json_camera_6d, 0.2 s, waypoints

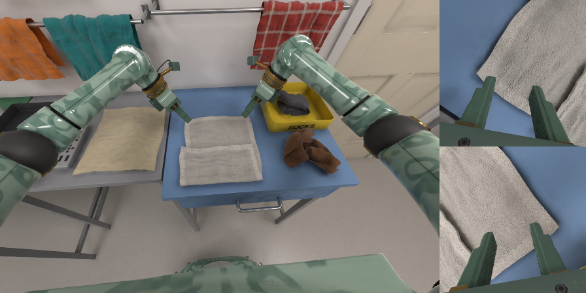R 96 -124 580, -45 55 70, 37 -60 71, 40. L -122 -106 577, 46 49 75, 52 53 -67, 40. Base. Head -5 55. Camera 1281, 0 -57 -82
{"right": {"position": [0.096, -0.124, 0.580], "rotation": [-0.809, -0.584, -0.069, 0.373, -0.599, 0.708], "gripper": 0.040}, "left": {"position": [-0.122, -0.106, 0.577], "rotation": [0.720, -0.694, 0.012, 0.524, 0.532, -0.666], "gripper": 0.040}, "base": [0.000, 0.000, 0.000], "head": [-0.087, 0.961]}

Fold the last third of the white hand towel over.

{"right": {"position": [0.092, -0.123, 0.590], "rotation": [-0.874, -0.463, -0.148, 0.250, -0.689, 0.680], "gripper": 0.040}, "left": {"position": [-0.117, -0.106, 0.586], "rotation": [0.808, -0.585, -0.066, 0.412, 0.643, -0.646], "gripper": 0.040}, "base": [0.000, 0.000, 0.000], "head": [-0.087, 0.961]}
